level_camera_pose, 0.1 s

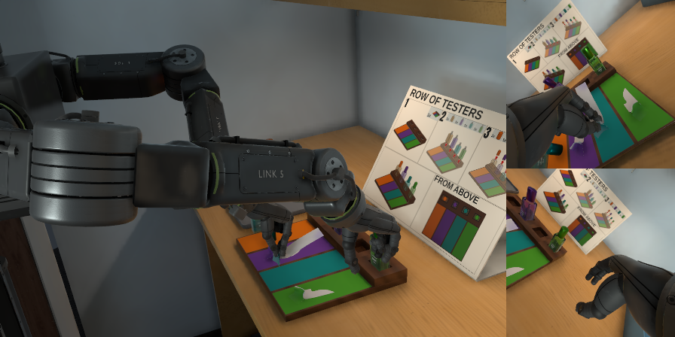R 125 442 646, 0 100 1, 88 0 48, 39, tips 12 13 104, 20 65 105, 5 65 105, -8 33 55, -18 33 50. L -8 526 832, 2 100 -6, -93 0 -37, 0, tips 13 -31 105, 21 -39 105, 3 -37 104, -8 -36 47, -18 -35 43. Base. Camera 604, -5 39 92, 99 12 0
R531610411500600501588500548039t500500500i500500500m500500500r500500500l500500500 L498631458502600494407500463000t500500500i500500500m500500500r500500500l500500500 B500500500

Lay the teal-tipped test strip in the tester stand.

Ri500499500m500499500 L498635458503600494407500463000t502482493i496507496m502506497r500501500
